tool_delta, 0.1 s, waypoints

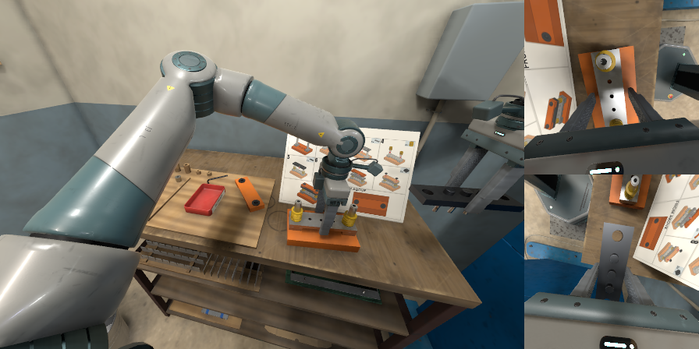R 457 267 304, 0 100 0, 12 0 99, 56. L 179 406 364, 0 100 0, -12 0 -99, 76. Base. Head 22 33. Camera 464, 0 55 83, 100 0 0

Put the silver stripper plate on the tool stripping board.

R500500495500500499490 L500500499500500501445 B500500500 E499500
